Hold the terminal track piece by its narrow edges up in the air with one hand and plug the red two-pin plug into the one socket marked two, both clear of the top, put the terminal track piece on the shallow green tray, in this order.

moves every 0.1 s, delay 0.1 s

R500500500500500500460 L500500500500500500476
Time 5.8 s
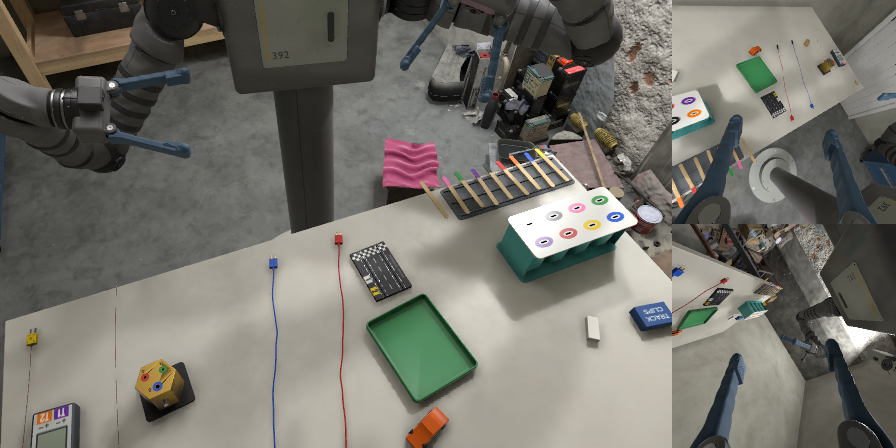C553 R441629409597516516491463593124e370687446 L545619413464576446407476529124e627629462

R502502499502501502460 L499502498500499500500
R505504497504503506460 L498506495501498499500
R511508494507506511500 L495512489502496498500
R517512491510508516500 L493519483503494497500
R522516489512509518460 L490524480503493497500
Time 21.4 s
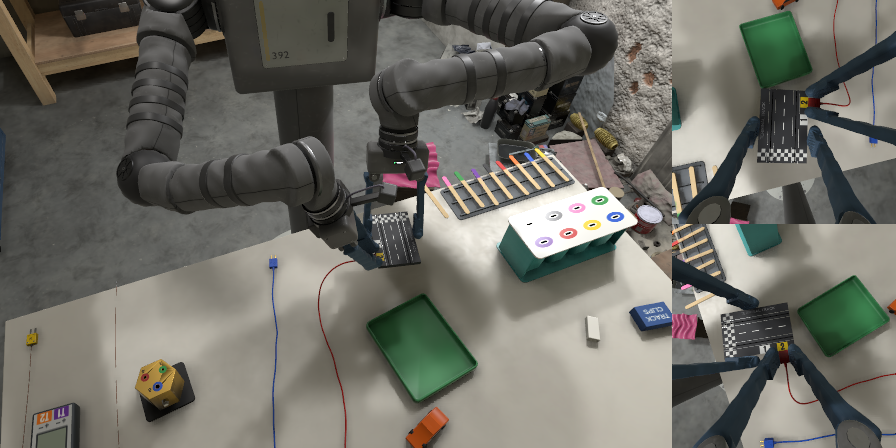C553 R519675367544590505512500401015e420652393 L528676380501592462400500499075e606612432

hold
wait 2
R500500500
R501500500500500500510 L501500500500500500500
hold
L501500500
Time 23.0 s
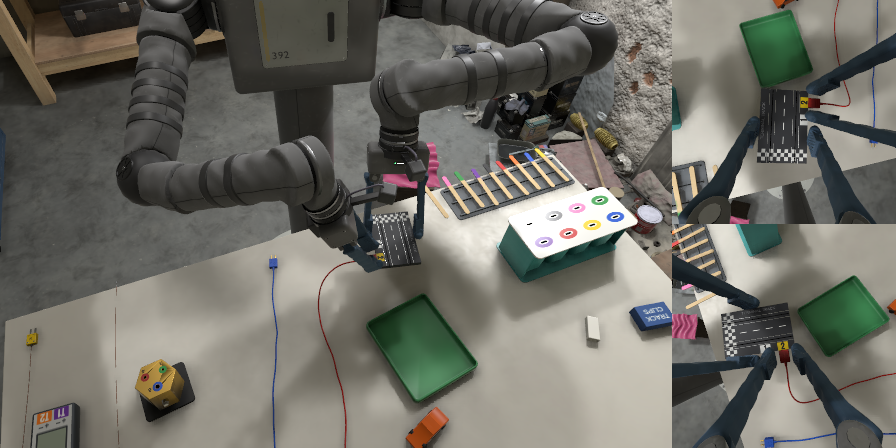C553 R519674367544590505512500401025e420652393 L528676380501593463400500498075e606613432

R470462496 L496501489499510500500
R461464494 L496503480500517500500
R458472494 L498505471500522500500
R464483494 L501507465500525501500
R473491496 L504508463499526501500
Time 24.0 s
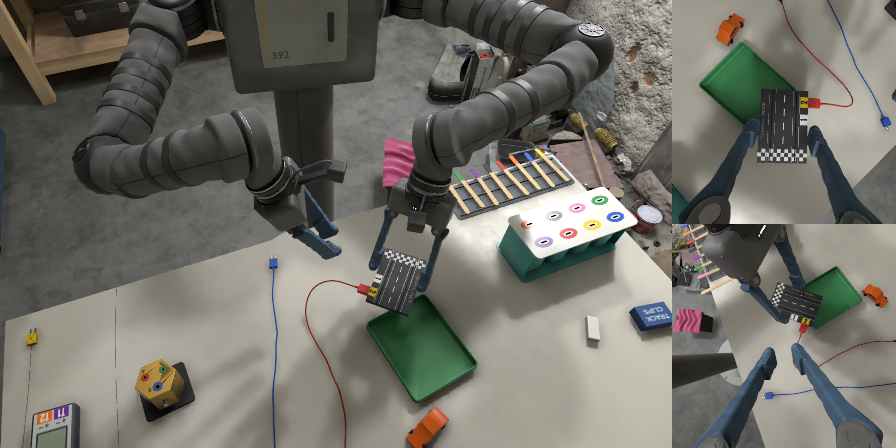C553 R501661364544590505512500401025e406643392 L530681359481593468414499550075e607618433

L514511466498526500500
L515511466499526501500
L515511467499526501500
L516511467499527500500
L516511468498526500500
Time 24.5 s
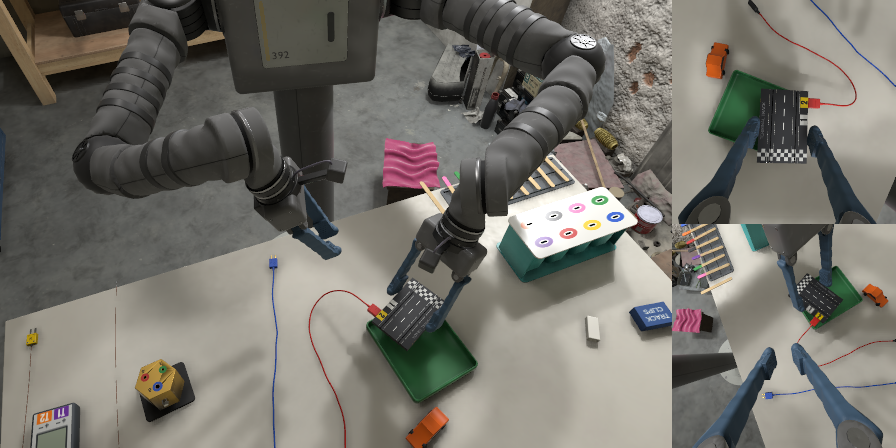C553 R501661364543590505512500401025e406643392 L536685345470592477437499578075e604621430

L516511470498524500500
L514510473499519500500
L511507479499513500500
L508505485
hold
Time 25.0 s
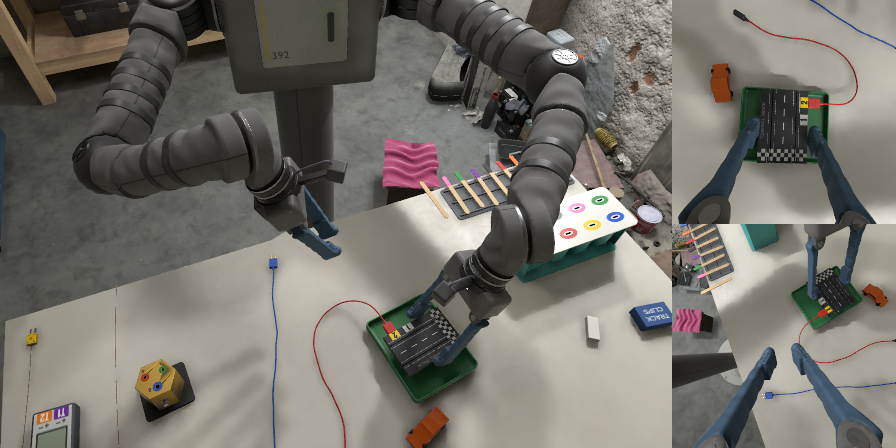C553 R501661364543590505512500401025e406643392 L541689335464592485461500592075e595623423

hold
hold
hold
hold
L500506499
L500512499
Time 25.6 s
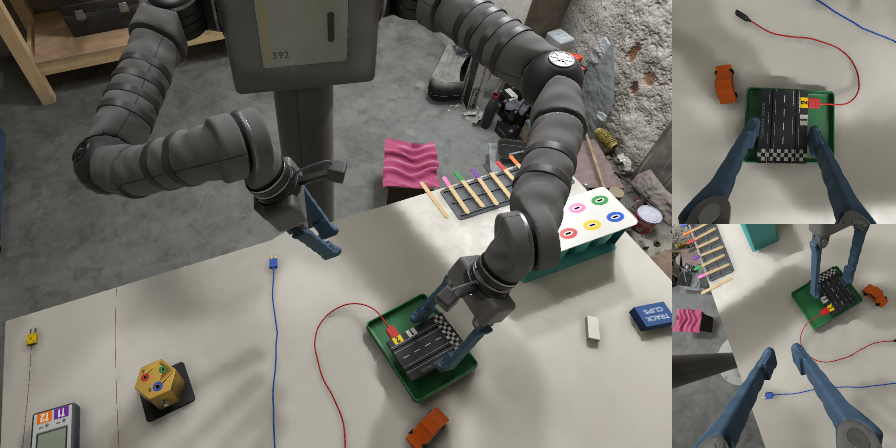C553 R501661364544590505512500401025e406643392 L542690333464592485462500592075e594624422

L500515500
L500515500
L500512500
L500509500500500501510
hold
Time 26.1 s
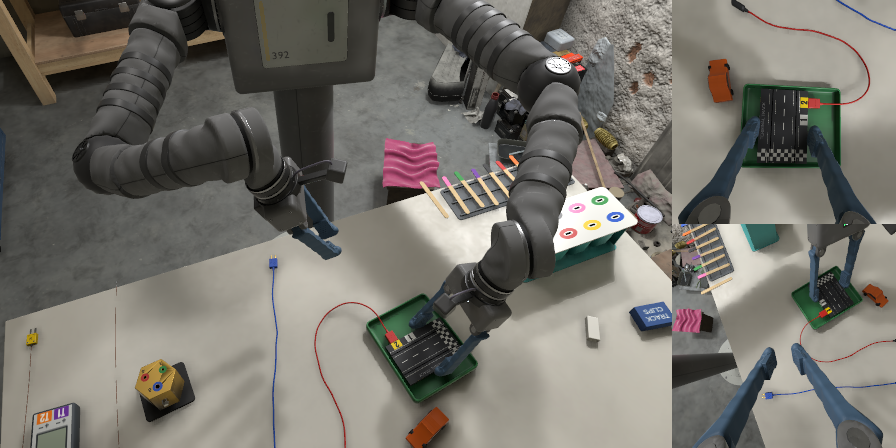C553 R501661364544590505512500401025e406643392 L542695333464592485462500592075e593626421

hold
hold
hold
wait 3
L500494500
L500486500
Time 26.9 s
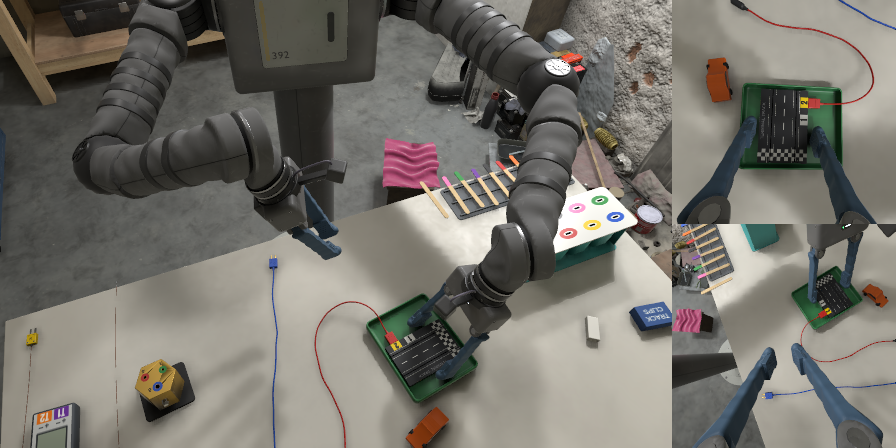C553 R501661364544590505512500401025e406643392 L542696333463592485462500592085e593627422

L500471500
L500458502500500500516
L500448507
L500446516
L500450528
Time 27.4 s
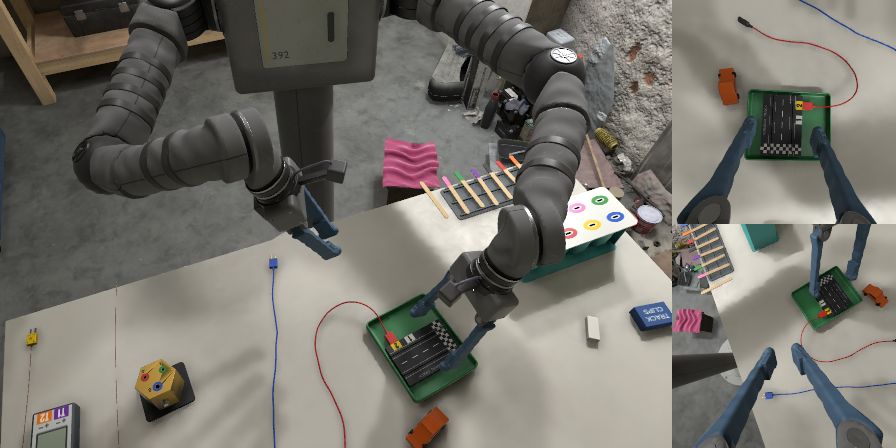C553 R501661364544590505512500401025e406643392 L542684334463592485462500592085e595621422

L500457537
L500468537501500500500
L500478530
L500488519
hold
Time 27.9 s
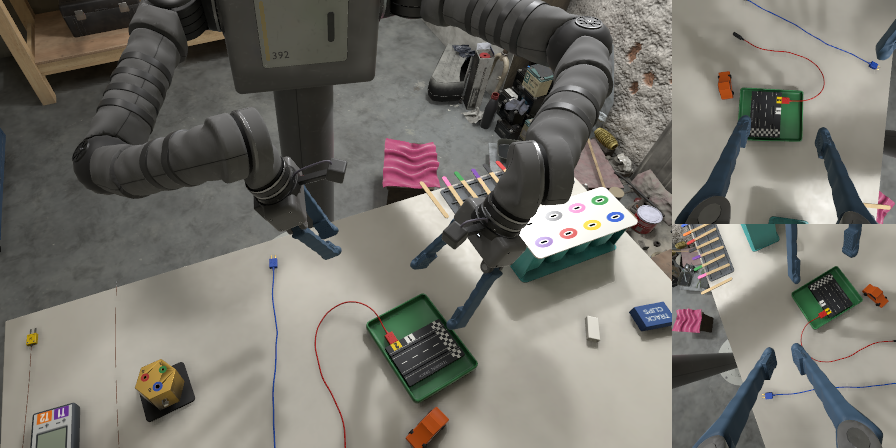C553 R501661364544590505512500401025e406643392 L542668346464592484461500592101e605612431

hold
hold
hold
hold
hold
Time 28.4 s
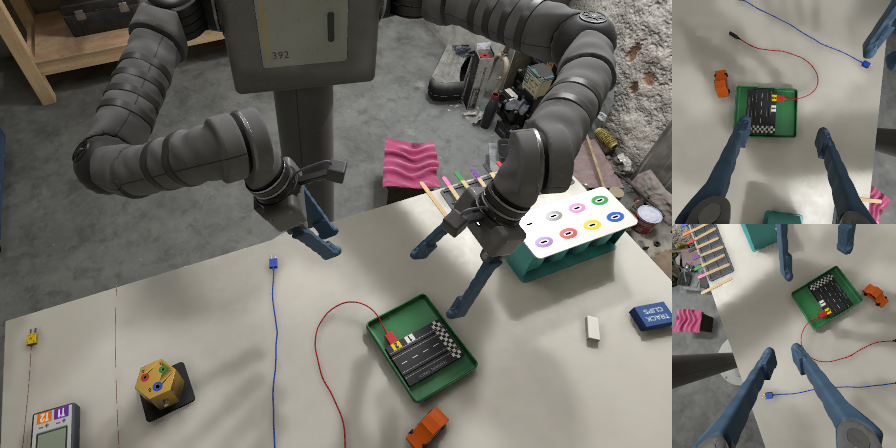C553 R501661364544590505512500401025e406643392 L542667348464592485462500592101e605612431

hold
hold
hold
hold
hold
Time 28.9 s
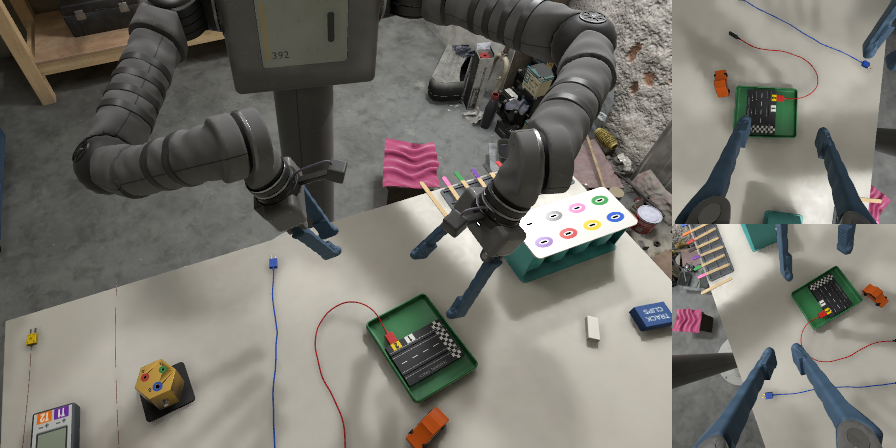C553 R501661364544590505512500401025e406643392 L542667348463592485462500592101e605612431

done
